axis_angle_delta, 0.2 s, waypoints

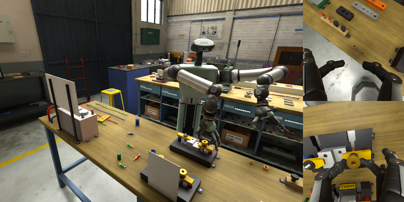R 614 2 111, 0 0 -100, 55 84 0, 30, tips 0 -25 145, 23 78 145, 0 23 146, -23 78 145. L 588 334 188, 57 2 -82, 4 -100 0, 39, tips 0 30 129, 23 -101 131, 0 -28 131, -23 -103 129. Base. Camera 1435 -231 655, -93 -11 -35, -12 99 2

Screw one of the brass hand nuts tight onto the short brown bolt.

right position: 0.0 0.0 -0.1; rotation: 0.00 0.00 -1.00 26.5; gripper: 1.5; thumb: 0.0 0.9 -0.2; index: 0.0 0.0 0.0; middle: 0.0 -1.3 -0.4; ring: 0.0 0.0 0.0
left position: 0.0 0.0 0.0; rotation: 0.96 -0.29 -0.03 0.1; gripper: 4.0; thumb: 0.0 0.1 0.0; index: 0.0 -0.3 -0.3; middle: 0.0 0.0 0.0; ring: 0.0 0.0 0.0
base: 0.0 0.0 0.0
